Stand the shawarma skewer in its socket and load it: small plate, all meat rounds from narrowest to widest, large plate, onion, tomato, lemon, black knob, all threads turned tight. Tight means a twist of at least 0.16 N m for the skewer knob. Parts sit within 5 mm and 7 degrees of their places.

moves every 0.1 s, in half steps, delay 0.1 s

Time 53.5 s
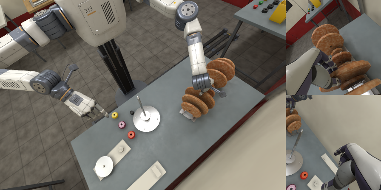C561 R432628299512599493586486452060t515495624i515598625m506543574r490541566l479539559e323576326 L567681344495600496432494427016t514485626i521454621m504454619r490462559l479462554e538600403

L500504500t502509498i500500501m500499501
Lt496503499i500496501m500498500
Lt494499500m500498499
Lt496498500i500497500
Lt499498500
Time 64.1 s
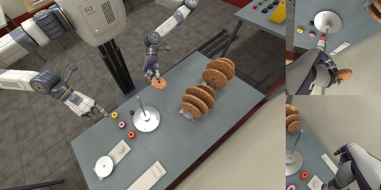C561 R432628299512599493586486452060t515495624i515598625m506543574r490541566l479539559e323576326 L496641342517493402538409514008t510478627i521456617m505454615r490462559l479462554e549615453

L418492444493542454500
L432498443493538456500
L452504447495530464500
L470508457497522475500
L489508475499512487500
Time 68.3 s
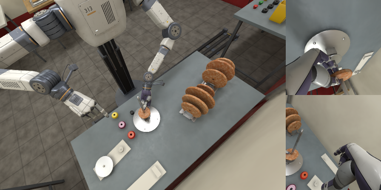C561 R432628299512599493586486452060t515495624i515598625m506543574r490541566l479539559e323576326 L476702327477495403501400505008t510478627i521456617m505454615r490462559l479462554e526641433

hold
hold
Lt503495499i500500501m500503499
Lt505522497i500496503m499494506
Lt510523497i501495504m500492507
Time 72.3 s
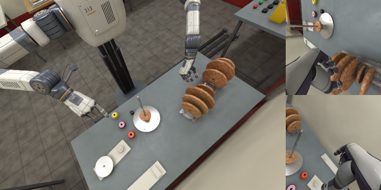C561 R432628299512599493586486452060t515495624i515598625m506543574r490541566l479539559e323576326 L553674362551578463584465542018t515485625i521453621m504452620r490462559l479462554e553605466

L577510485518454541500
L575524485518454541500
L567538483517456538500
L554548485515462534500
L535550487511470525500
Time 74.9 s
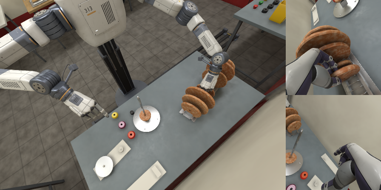C561 R432628299512599493586486452060t515495624i515598625m506543574r490541566l479539559e323576326 L575699358519598501564487576008t514479627i521455618m505455616r490462559l479462554e546618438

Lt498458487m500514488
Lt497458486
Lt497457486
hold
L500502500
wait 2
L500484502
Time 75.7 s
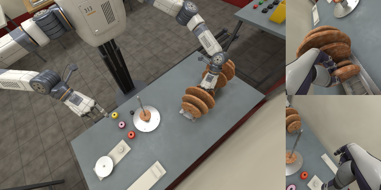C561 R432628299513599493586486452060t515495624i515598625m506543574r490541566l479539559e323576326 L575699357519598500564488576008t513476627i521454619m505453617r490462559l479462554e546618438

L497462504
L497436504e522464531
L495418505
L497394504
L498376502
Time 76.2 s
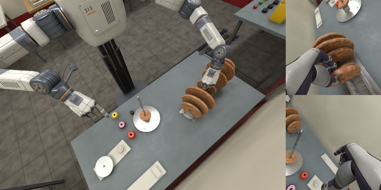C561 R432628299512599493586486452060t515495624i515598625m506543574r490541566l479539559e323576326 L575685359519598501564487576008t512476627i521454619m505453617r490462559l479462554e550612444

L498364500
L498368500e520444521
L503372505e516446520
L509392514e513454517
L525430530
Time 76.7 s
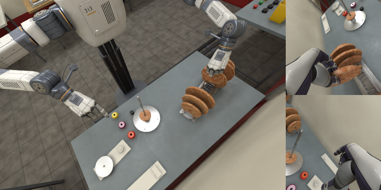C561 R432628299512599493586486452060t515495624i515598625m506543574r490541566l479539559e323577326 L575652359519598501564487576008t512476627i521454619m505453617r490462559l479462554e555599451

L533474539
L526498530
hold
hold
L498498498
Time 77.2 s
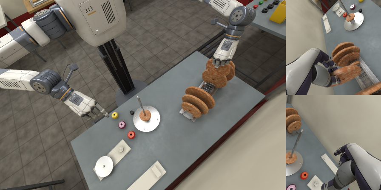C561 R433628299512599493586486452060t515495624i515598625m506543574r490541566l479539559e323577326 L580647366519598501564488576008t512476627i521454619m505453617r490462559l479462554e556595455

hold
L502510502497498504500
L503534505490496508500
L505560507488496510500
L501578504
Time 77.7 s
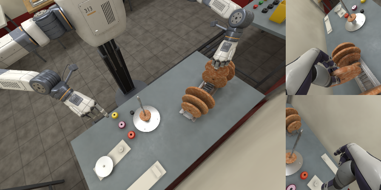C561 R432628299513599493586486452060t515495624i515598625m506543574r490541566l479539559e323577326 L580651366515599497563493578008t512476627i521454619m505453617r490462559l479462554e556596456

L500586500
L498590498
L500588498e490532481
L500588500e488534479
L502582500e488532477
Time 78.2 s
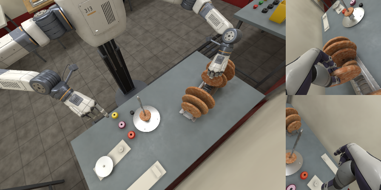C561 R432628299512599493586486452060t515495624i515598625m506543574r490541566l479539559e323577326 L580674366513599495563495578008t512476627i521454619m505453617r490462559l479462554e553606454

L500570500e488530477
L500546498e491520484
L500522500e496510491
hold
hold
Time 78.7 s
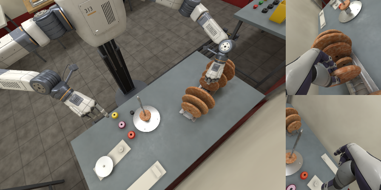C561 R432628299512599493586486452060t515495624i515598625m506543574r490541566l479539559e323577326 L581687366513599495563495578008t512476627i521454619m505453617r490462559l479462554e551612449

hold
hold
L500502500
L500508500
L498512500
L500510500
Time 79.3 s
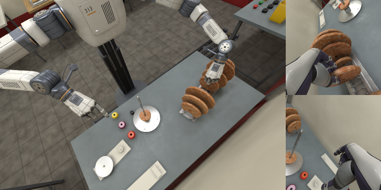C561 R432628299512599493586486452060t515495624i515598625m506543574r490541566l479539559e323577326 L581688366514599495562495578008t512476627i521454619m505453617r490462559l479462554e550612449

L500510498
L500510498
L500510498
L502510500
L500510500
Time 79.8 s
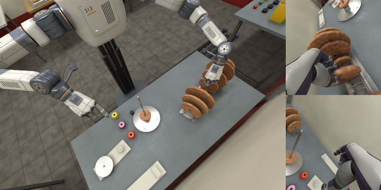C561 R432628299512599493586486452060t515495624i515598625m506543574r490541566l479539559e323577326 L581691365514599495562495578008t512476627i521454619m505453617r490462559l479462554e550614447

L500510498
L502510498
L502510498
L500510500
L500512500
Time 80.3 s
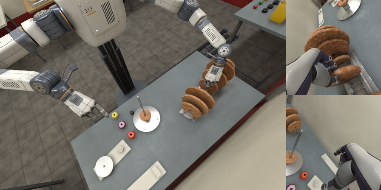C561 R432628299512599493586486452060t515495624i515598625m506543574r490541566l479539559e323577326 L581694365513599495563495578008t512476627i521454619m505453617r490462559l479462554e549616445

L500512500
L500510498
L500510500
L500510500
L500510500
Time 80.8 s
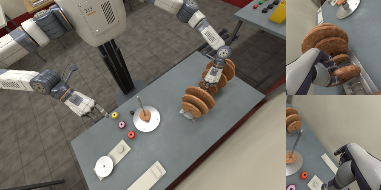C561 R432628299512599493586486452060t515495624i515598625m506543574r490541566l479539559e323577326 L581697365514599495563495578008t512476627i521454619m505453617r490462559l479462554e548617443

hold
L500502500
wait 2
Lt501504499i499499502m499499504
Lt504523497i498502501
L500500500t508523497i498504500m499500503
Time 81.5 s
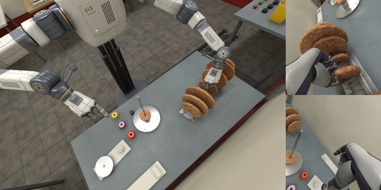C561 R432628299512599493586486452060t515495624i515598625m506543574r490541566l479539559e323577326 L582698365514599495562495578009t512477627i521453620m505453618r490462559l479462554e547618442

Lt508518497i499501501m499499502
Lt500508498i501498501m500499500
Lt495503500m501500499
Lt494499500i501498500
hold
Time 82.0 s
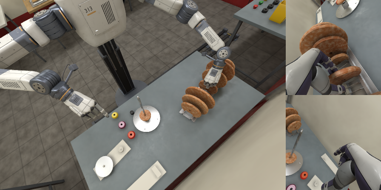C561 R432628299512599493586486452060t515495624i515598625m506543574r490541566l479539559e323577326 L582699365514599495562495578033t517500624i520454621m504452621r490462559l479462554e547618442

hold
L498484502t500499500
L495466503
L497456505t500495501
L495456505502502500500t501492500
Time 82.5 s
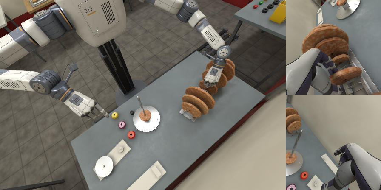C561 R432628299512599493586486452060t515495624i515598625m506543574r490541566l479539559e323577326 L581695365514599495563495578030t513498624i520453621m505452620r490462559l479462554e548616445

L495458505505514495500t501491500
L491462502510528490500t501493500e513470495
L492478500515540485500t501495500e509472475
L490492500518550483500
L487502501521556480500
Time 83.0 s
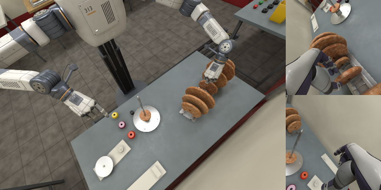C561 R432628299512599493586486452060t515495624i515598625m506543574r490541566l479539559e323576326 L580686366520598498574486566020t514487624i520453621m505452620r490462559l479462554e551610446

L487504501521556480500
L487506503521556480500
L485508503521556478500
L485508503523556478500
L483508503521554478500
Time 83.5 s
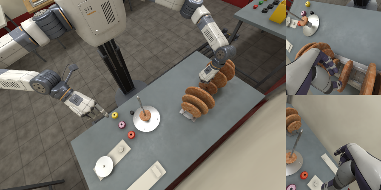C561 R432628299512599493586486452060t515495624i515598625m506543574r490541566l479539559e323576326 L577687367538592501591462518018t515486624i520453621m505452620r490462559l479462554e551608437

L483510505521554478500e500490480
L482510507521554478500e500490482
L482510507521554478500e500490482
L482510507521556478500e497498483
L480512506523556478500e496498489
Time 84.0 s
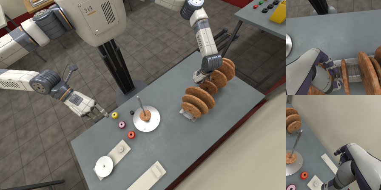C561 R432628299513599493586486452060t515495624i515598625m506543574r490541566l479539559e323576326 L573689368555583494577446466018t515486624i520453621m505452620r490462559l479462554e550606432

L480512506521554478500
L480510506521554478500
L480510508521554478500
L480510508521554476500
L480510508521552476500
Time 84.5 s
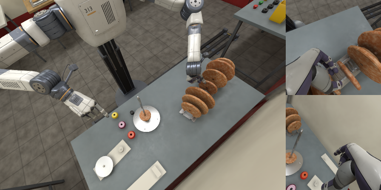C561 R432628299512599493586486452060t515495624i515598625m506543574r490541566l479539559e323577326 L569691369565573478538445426018t515486624i520453621m505452620r490462559l479462554e550606429

L480510506523554478500
L480510506523554478500
L482508507523554478500
L482508509521554478500
L482510507521554476500e497496487
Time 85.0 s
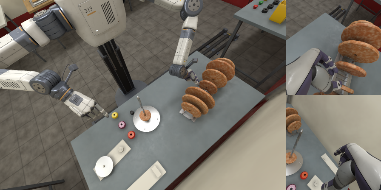C561 R432628299512599493586486452060t515495624i515598625m506543574r490541566l479539559e323577326 L564693370564566460486459410018t515486624i520453621m505452620r490462559l479462554e549606427

L483510505523554476500
L485510501523552478500
L490512500522550480500
L499514496518540483500
L504514493513530488500e496508499
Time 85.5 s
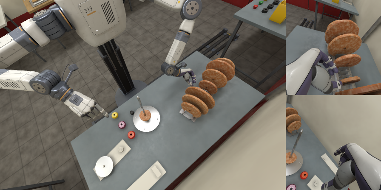C561 R432628299512599493586486452060t515495624i515598625m506543574r490541566l479539559e323576326 L560696371554563444439483423018t515486624i520453621m505452620r490462559l479462554e548606424

L505510495506516493500e497510504
L502504500e499506504
hold
hold
hold
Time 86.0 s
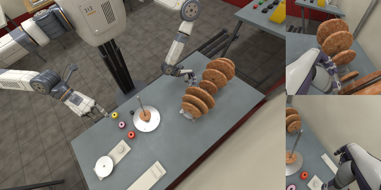C561 R432628299512599493586486452060t515495624i515598625m506543574r490541566l479539559e323576326 L560698370549563440428492431018t515486624i520453621m505452620r490462559l479462554e547607424

L513514488
L525530477
L535540468
L537542467
L534536472
